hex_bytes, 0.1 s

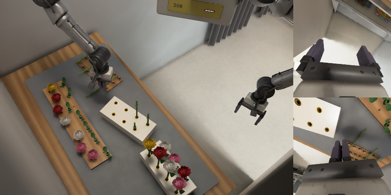R -183 1133 789, -2 99 -15, -99 1 15, 6. L 494 1174 655, -21 94 -27, -79 0 61, 94. Base. Camera 2131, 2 84 54, 100 -2 0

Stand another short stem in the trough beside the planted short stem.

89378B7DB8218BA777F10800800800800800800000800800800
